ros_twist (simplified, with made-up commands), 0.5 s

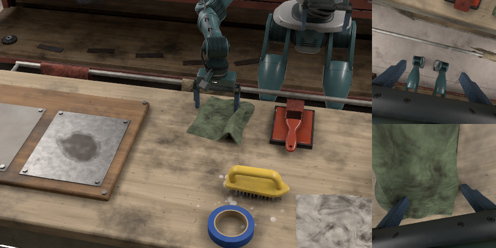R 625 -264 874, 1 2 -100, -2 -100 -2, 110. L 415 25 1058, 0 0 -100, 0 -100 0, 110. Camera 1872 -55 1902, -73 -18 -66, -22 98 -2

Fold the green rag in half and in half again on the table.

right_twist: {linear: {x: 0.000, y: 0.001, z: 0.028}, angular: {x: 0.00, y: -0.03, z: -0.01}}
right_gripper: {position: 0.110}
left_twist: {linear: {x: 0.000, y: 0.000, z: 0.000}, angular: {x: 0.00, y: 0.00, z: 0.00}}
left_gripper: {position: 0.110}
